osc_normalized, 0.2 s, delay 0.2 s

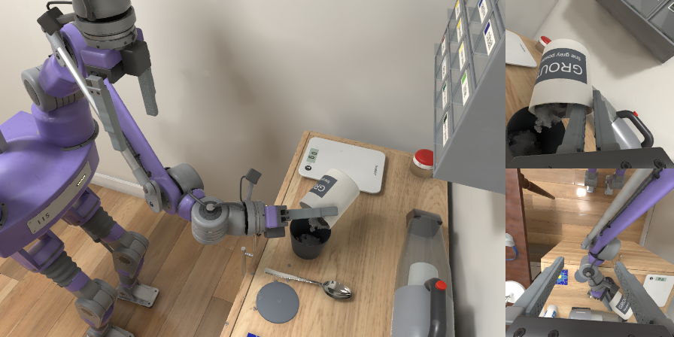R 407 -80 1178, 0 0 -100, 0 100 0, 80. L 716 45 950, 86 49 -10, 38 -52 76, 9. Camera 725 -440 1527, -24 67 -70, 94 34 0

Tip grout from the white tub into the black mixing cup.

[0.000, 0.000, 0.000, 0.000, 0.000, 0.000, -1.00, 0.026, 0.051, -0.004, -0.196, 0.100, -0.001, 0.85]
